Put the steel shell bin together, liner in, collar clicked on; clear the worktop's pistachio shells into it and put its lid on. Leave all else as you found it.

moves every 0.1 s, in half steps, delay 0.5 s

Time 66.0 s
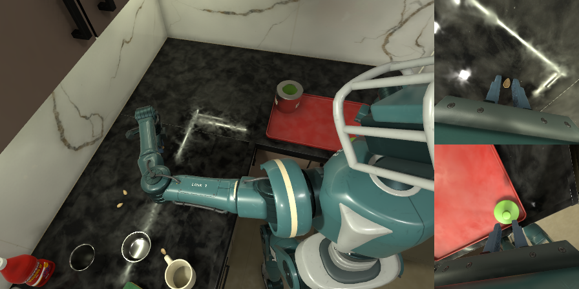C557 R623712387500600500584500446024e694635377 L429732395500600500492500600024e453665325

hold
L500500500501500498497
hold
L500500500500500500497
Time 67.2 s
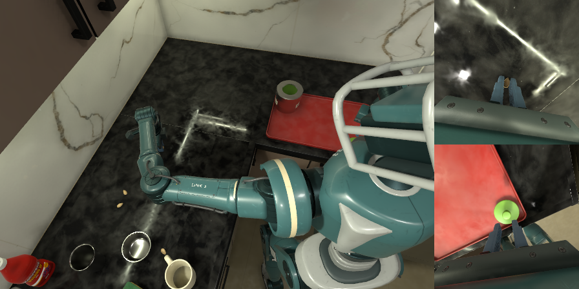C557 R623712387500600500584500446024e694635377 L429731395500600500493500600012e453665324

L614474542
L617484544
L617486544
L619486545
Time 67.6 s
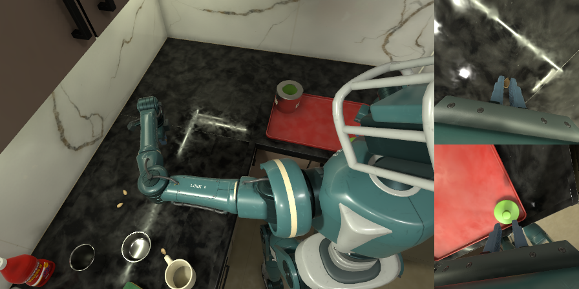C557 R623712387500600500584500446024e694635377 L437719398500600500493500600013e452662324

L618488542e528504562
L617488544
L617486544
L617486544
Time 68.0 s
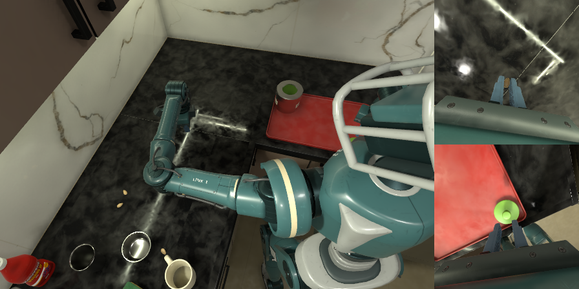C557 R623712387500600500584500446024e694635377 L462713408500600500493500600013e454663331

L617486544
L617486544499500497500
L616486545
L614486544
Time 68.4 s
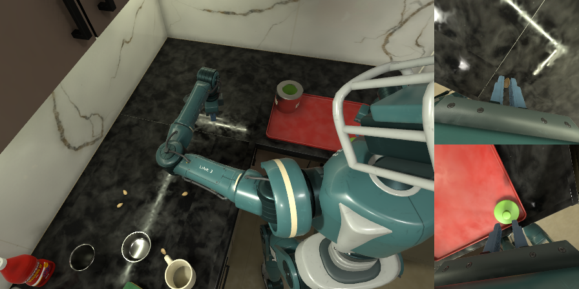C557 R623712387500600500584500446024e694635377 L488710418499600500493500600013e461665346

L615486543
L617486544
L617486544
L614486544
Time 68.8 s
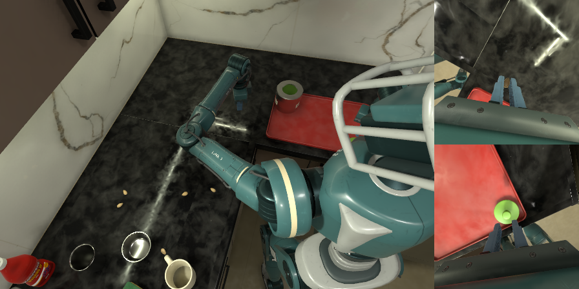C557 R623712387500600500584500446024e694635377 L515707427500600499492501600013e474666362

L606488542
L586490534
L560492523
L530496511
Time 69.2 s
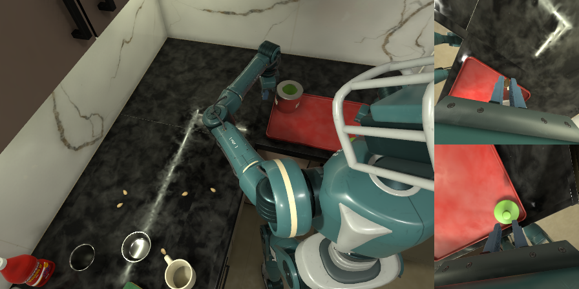C557 R623712387500600500584500446024e694635377 L540704437500600499493501600013e494663377

hold
L499500502
hold
hold
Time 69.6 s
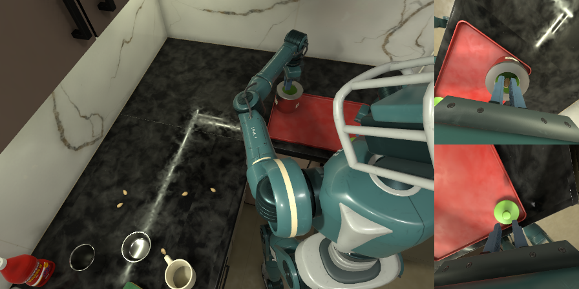C557 R623712387500600500584500446024e694635377 L562702445500600499493501600013e517658384

L500528500
L500558500
L500572500
L500572500
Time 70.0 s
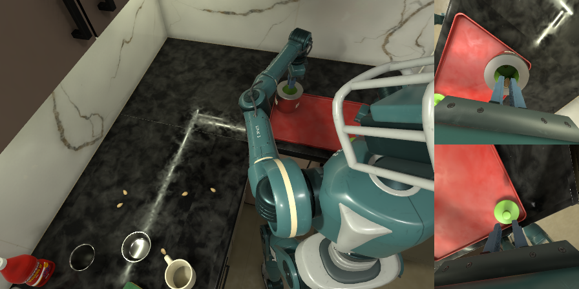C557 R623712387500600500584500446024e694635377 L564701446500600500493500600013e522657385

L500562500
L502546501
L500526500
hold
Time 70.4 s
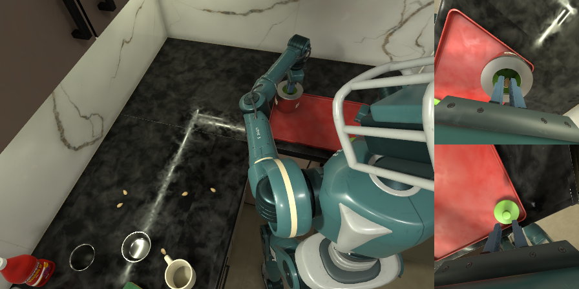C557 R623712387500600500584500446024e694635377 L564710446500600499493501600013e522660385

hold
hold
L499500502500500500510
L499500502500500500504
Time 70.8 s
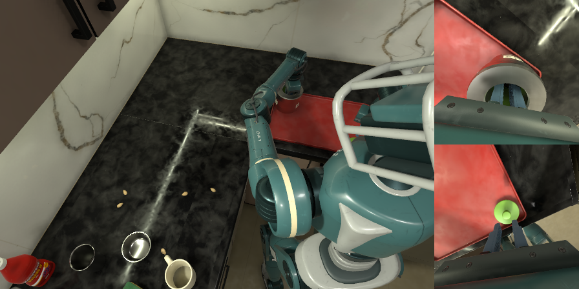C557 R623712387500600500584500446024e694635377 L564722446500600499493501600013e523666384

hold
L501498498500500500497
hold
L500500500500500500497
hold
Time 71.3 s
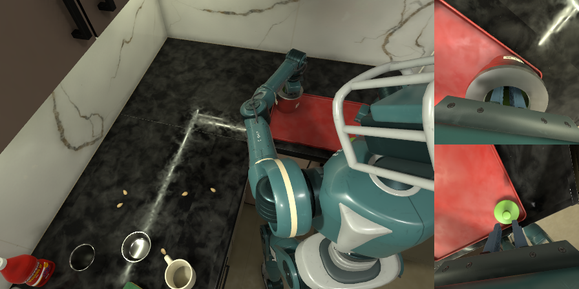C557 R623712387500600500584500446024e694635377 L564722446500600500493500600017e523667384

hold
hold
hold
L500470500
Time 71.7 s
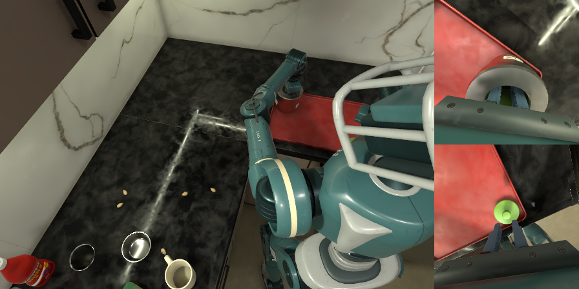C557 R623712387500600500584500446024e694635377 L564722446500600500493500600020e522667384

L500440500
L500424500
L499422497
L486438484500504500500e473484499
L470464466500508500500
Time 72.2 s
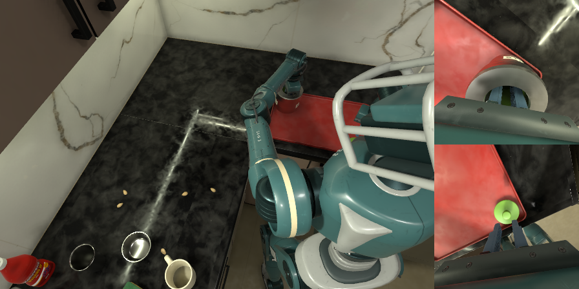C557 R623712387500600500584500446024e694635377 L564721446500600499493501600017e523667384

L449490442500512500500
L433504422499516502500
L425516411497518501500e383518456
L422522407498518499500e384512446
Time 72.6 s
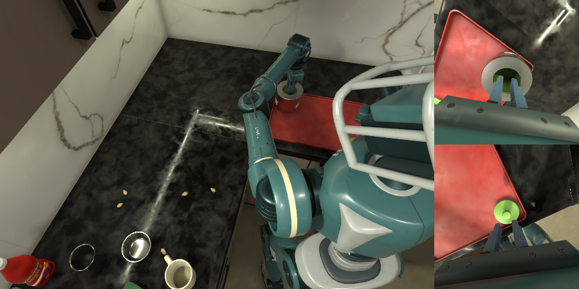C557 R623712387500600500584500446024e694635377 L564705446500600500493500600017e521659385

L421524406498516499500e393516437
L422524407497518501500e405514432
L422524407497518501500
L421524409497518501500
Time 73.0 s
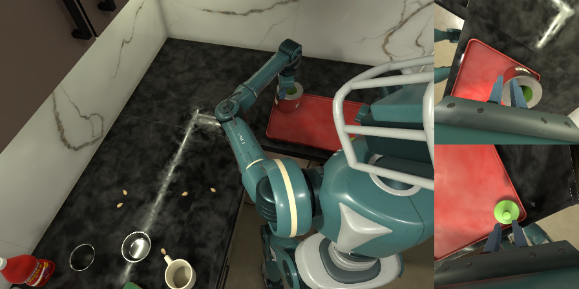C557 R623712387500600499584500446024e694635377 L552703432500600501503499600017e503663380

L423524410498518499500
L423524410498518499500
L421524409498518499500
L421524409497518501500
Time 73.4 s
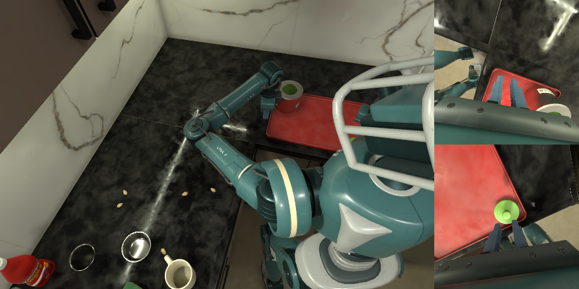C557 R623712387500600499584500446024e694635377 L534707412500600501517499599017e479666367

L425522411499516502500
L423522410500516500500
L422522412500518500500
L421522413500518500500
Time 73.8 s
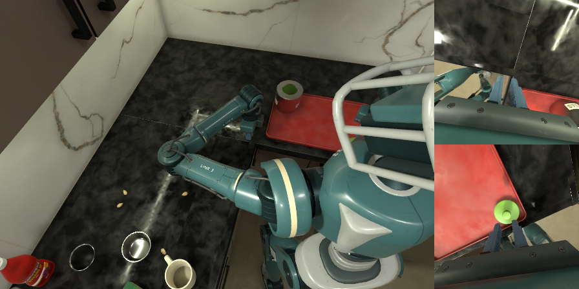C557 R623712387500600499584500446024e695635377 L517712392500600501530499595017e461666346

L421520418500516500500
L425518424499514502500
L443516436499512502500
L464510452500508500500
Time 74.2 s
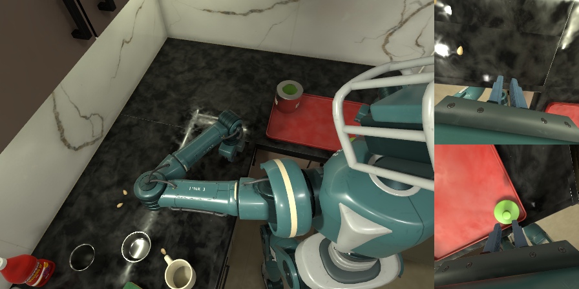C557 R623712387500600499584500446024e695635377 L500718372500600501543499590017e451660318

L483504473500504500500
hold
hold
hold
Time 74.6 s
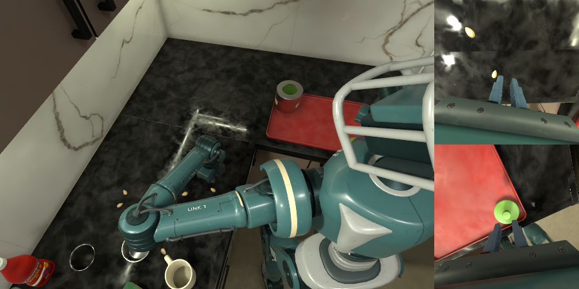C557 R623712387500600500584500446024e694635377 L483722354500600500553500585017e452645291

L509524496498500499507
L517546489
L514544491
L505528498
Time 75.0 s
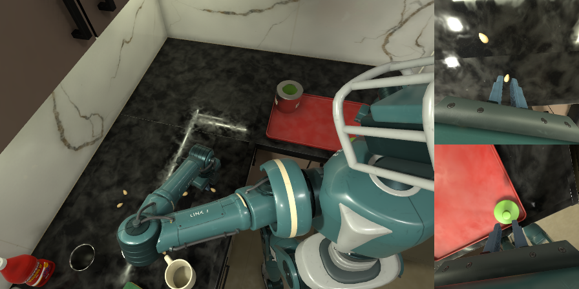C557 R623712387500600500584500446024e694635377 L480723349500600500556500583017e454639283

L500514500
hold
L501504498500500500500
hold
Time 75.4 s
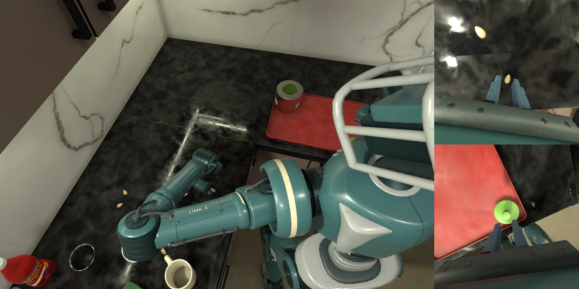C557 R623712387500600500584500446024e694635377 L482729347500600499556500583024e453641286

L501504498500500500497
L500500500
L503498504
L516496522501500498497
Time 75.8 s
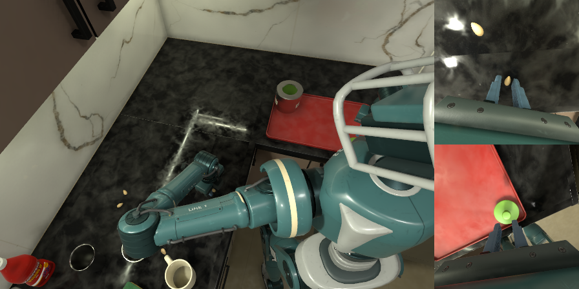C557 R623712387500600500584500446024e694635377 L482732347500600500556500583024e453642287

L528496542
L539500559
L545502569
L548500573
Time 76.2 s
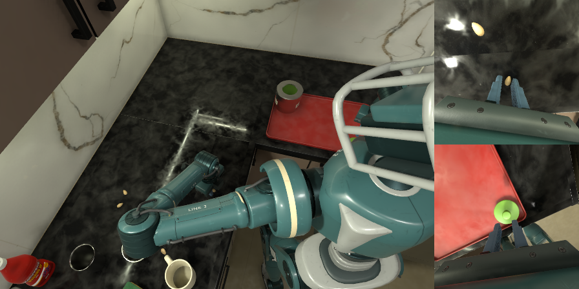C557 R623712387500600500584500446024e694635377 L482731347499600500556500583021e453642287

L547498570500502500500
L540500557500506500497
L532500546500514500497
L523500533500530500500
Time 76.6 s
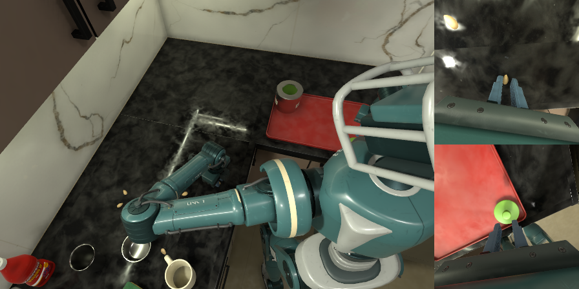C557 R623712387500600500584500446024e694635377 L489731358500600500556500583018e450649296

L519500524502546501500e507510533
L518500516502552501500e506504528
L516500513500552500500
L513500509500552500500
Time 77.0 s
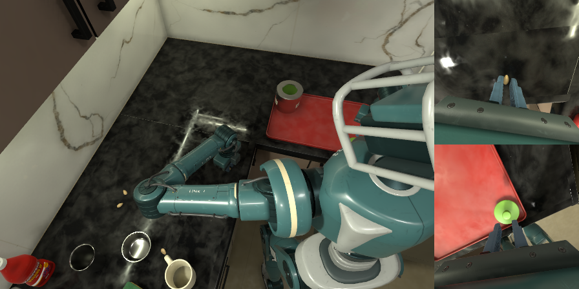C557 R623712387500600500584500446024e694635377 L499731372500600500559500581015e450661314

L513500505500552500500
L514502503500552500500
L514502503502550501500
L511500501502550501500
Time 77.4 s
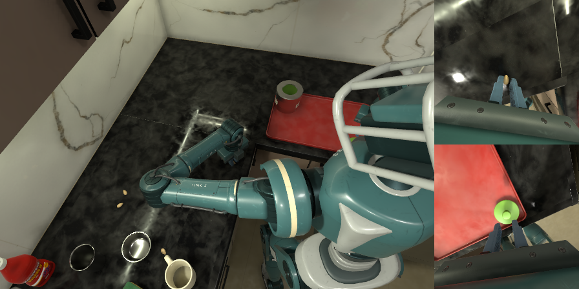C557 R623712387500600500584500446024e694635377 L503731377500600500583500556015e452665322

L512500499501550498500
L514500499501550498500
L514500499500546500500
L507502499500528500500
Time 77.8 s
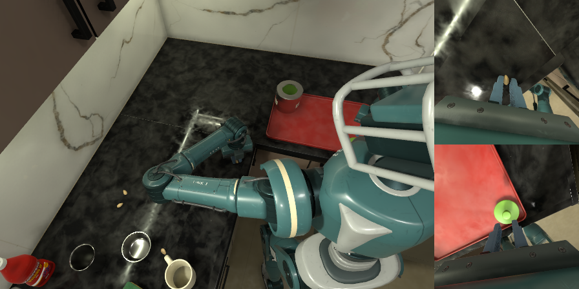C557 R623712387500600500584500446024e694635377 L506731378500600500598500520015e453666326

L503504499
hold
L500502500
hold
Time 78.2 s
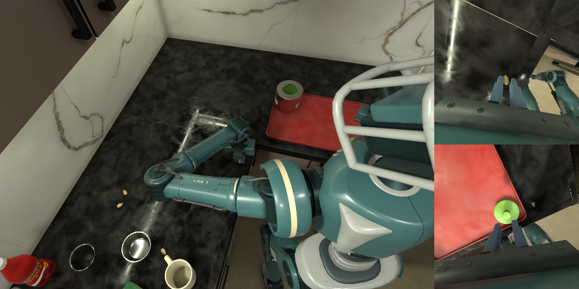C557 R623712387500600500584500446024e694635377 L509731378500600500598500481015e454667327

hold
L499500497500500500500
L500498496
L511498492
L525498491
L527500492502500505500
L519500494503500511500
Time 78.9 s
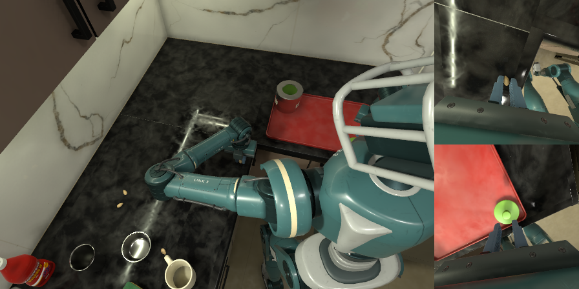C557 R623712387500600500584500446024e694635377 L510731378500600500596500473015e454667328

L514500496505500516500
L511502497505500521500
L508502497507500526500
L506502497507500529500
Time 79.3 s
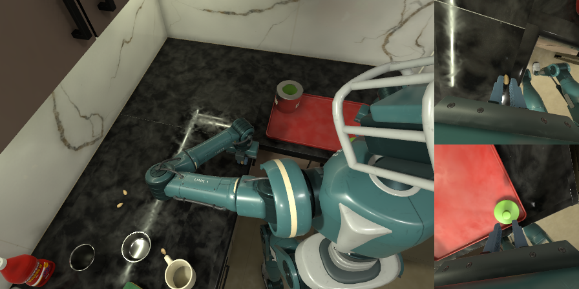C557 R623712387500600500584500446024e694635377 L513731376500600500596500473015e454668329

L505502498508500527500
L503504499508500527500e530516543
L501504498507500522500
L501506498504500514500e516498526
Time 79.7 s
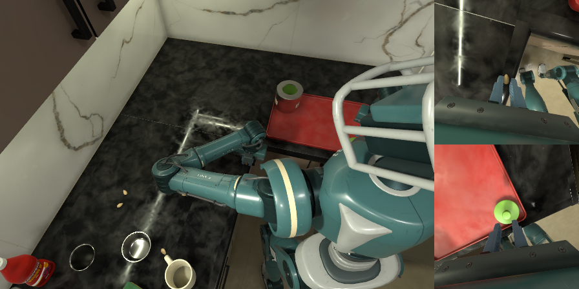C557 R623712387500600500584500446024e694635377 L516731375488599504596512474015e458671336

hold
L498508499499500502500e501490507
hold
hold
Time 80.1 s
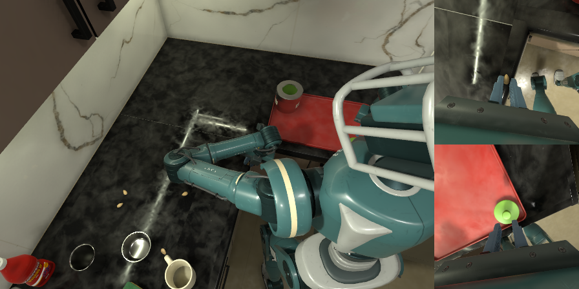C557 R623712387500600500584500446024e694635377 L517731375467594510591535475014e464675346

hold
L498508499498500499497
L498510499e496490503
Le496490503
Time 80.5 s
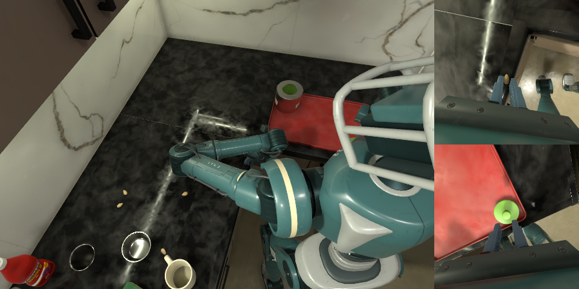C557 R623712387500600500584500446024e694635377 L518731375460591513588542476014e466674350

L496510500498500499497
hold
hold
L496506500
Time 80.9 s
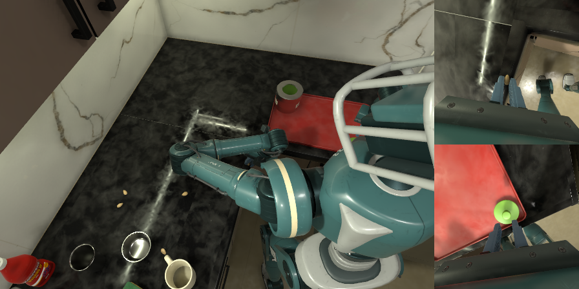C557 R623712387500600500584500446024e694635377 L518731375460591513588542476012e466674350

L493504501497498496500
L493502501495500488500
L493502501493500478500
L492500503490500468500
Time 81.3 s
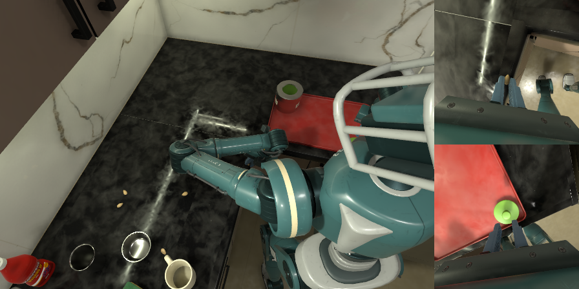C557 R623712387500600500584500446024e694635377 L518731375460591513588542476011e466672351

L486498504486500461500
L477496508487500459497
L475494509491500466500
hold
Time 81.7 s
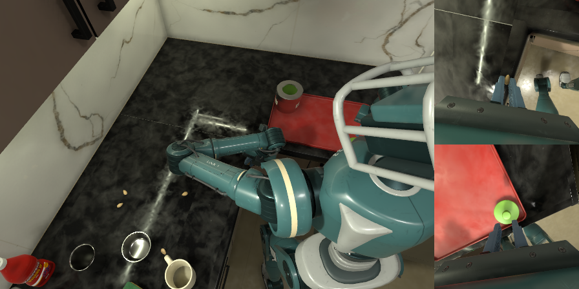C557 R623712387500600500584500446024e694635377 L517731375466593511590536475011e465671349

hold
L501496503
L502474513500498500508
L507450529500496500500
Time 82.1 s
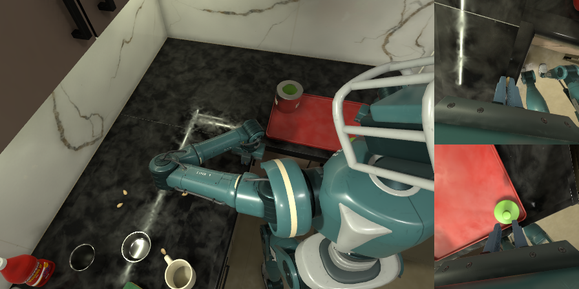C557 R623712387500600500584500446024e694635377 L513731376493600502596507473006e456666335

L516442560500494500500
L525444590500492500500
L535450605498492499500
L547458608501492498500
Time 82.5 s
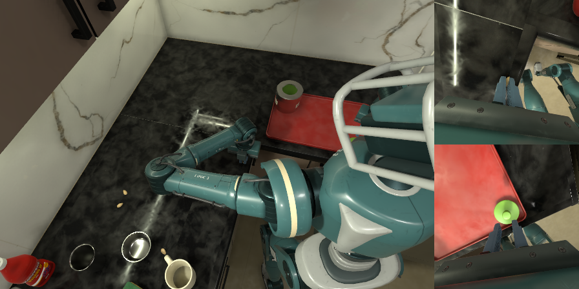C557 R623712387500600500584500446024e694635377 L512729377497600501596503473006e454664331

L559464603503492499500
L570468598502492501500
L580474592500492500500
L587478589501490498500
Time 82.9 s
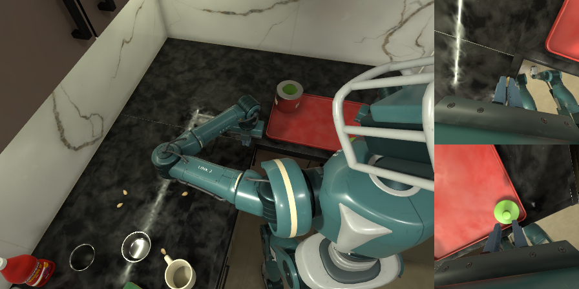C557 R623712387500600500584500446024e694635377 L517717392498600500598502478006e458662342

L589480588503490499500
L590482586503492499500
L590482583503492499500
L582482580503492499500
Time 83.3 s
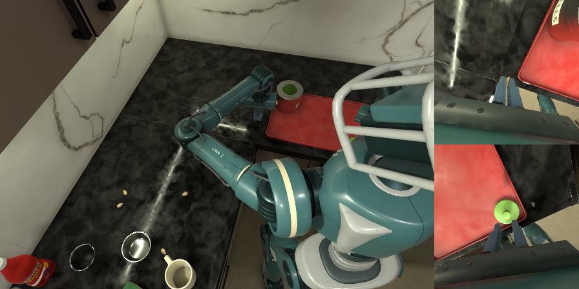C557 R623712387500600500584500446024e694635377 L531709415498600499599502484006e473661363

L566486564503494499500
L546492545503496499500
L523498526
L506500510502498501500
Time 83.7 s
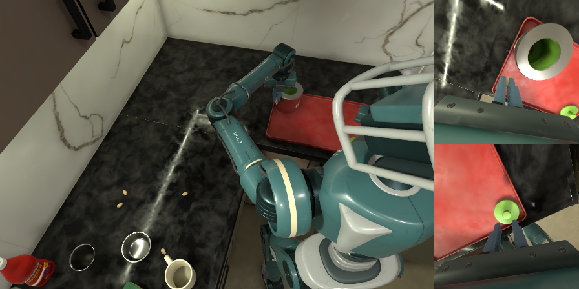C557 R623712387500600500584500446024e694635377 L551704434499600499600500491006e496658379

hold
hold
L496528500
L496558500
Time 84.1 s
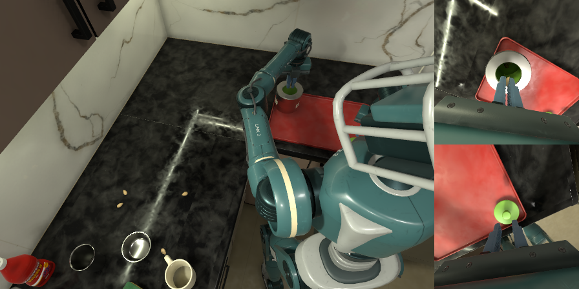C557 R623712387500600500584500446024e694635377 L564701446500600499600500495006e519653385

L497572501
L497572501
L500562500
L500546500
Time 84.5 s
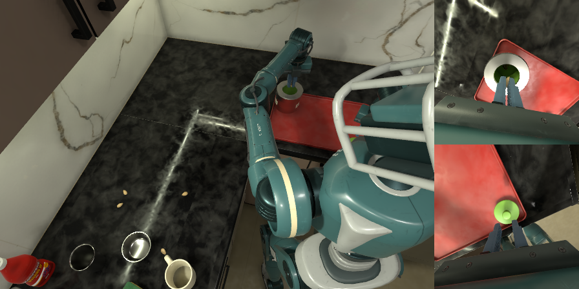C557 R623712387500600500584500446024e694635377 L564702446500600500600500496006e521653385

L500526500
hold
hold
hold
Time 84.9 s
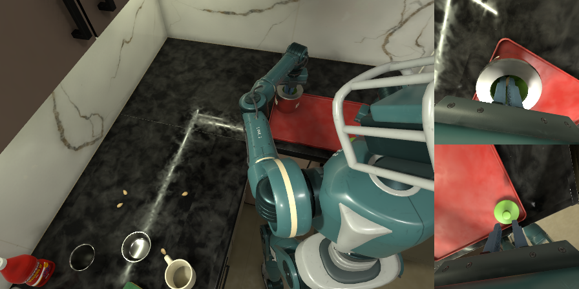C557 R623712387500600500584500446024e694635377 L564717446500600500600500496006e521660385

hold
L500500500500500500511
hold
hold
hold
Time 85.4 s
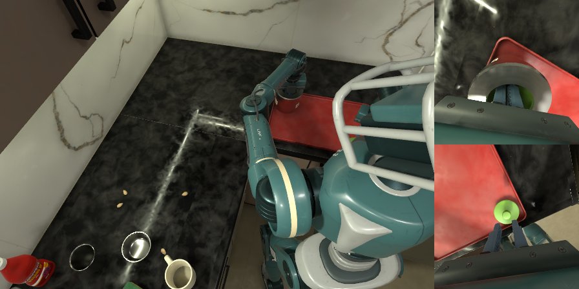C557 R623712387500600500584500446024e694635377 L564722446500600500600500496006e522663384

hold
hold
hold
hold
hold
